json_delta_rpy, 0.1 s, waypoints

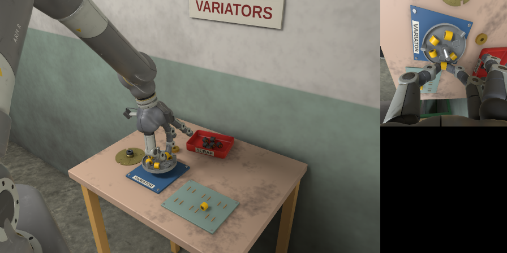R 548 360 92, 19 -9 -98, 90 42 14, 9, tips 0 -17 175, 30 96 176, 0 15 177, -30 108 170. Camera 127 -366 665, 50 70 -50, 80 -59 -3

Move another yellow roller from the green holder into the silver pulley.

{"arm": {"position": {"x": -0.8, "y": -0.7, "z": -14.2}, "rotation": {"roll": 0.5, "pitch": -0.2, "yaw": 0.2}, "grip": 0.00, "thumb": {"thumb_x": 0.0, "thumb_y": 18.9, "thumb_z": -8.4}, "index": {"index_x": 0.0, "index_y": -1.3, "index_z": 0.8}, "middle": {"middle_x": 0.0, "middle_y": -28.4, "middle_z": -14.5}, "ring": {"ring_x": 0.0, "ring_y": 0.2, "ring_z": 0.2}}}
